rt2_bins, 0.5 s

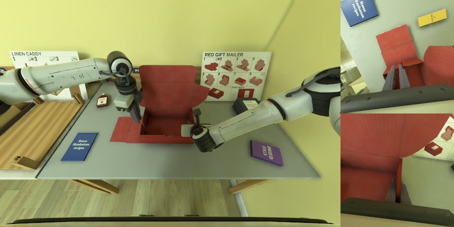R 531 -114 27, 77 -1 -64, -2 -100 0, 9. L 485 153 113, 0 1 -100, 98 -20 0, 12. Base. Head 0 48. Camera 149 0 526, 67 0 -74, 0 -100 0

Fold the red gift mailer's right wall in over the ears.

0 128 128 128 128 128 128 255 131 174 128 127 128 54 255 128 128 128 128 128
